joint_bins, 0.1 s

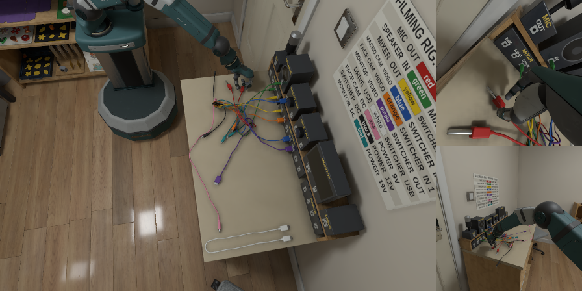R joints -59 51 72 18 -22, 427 623 27, 23 -5 -97, 23 97 0, 11, tips 15 29 125, 15 65 125, 7 43 74. Torso joints 506. Base. Camera 1085 371 996, -37 9 -92, 15 99 4

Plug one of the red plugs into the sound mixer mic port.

128 129 128 127 128 27 128 128 128 128 128 128 128 128 128 128 128 128 128
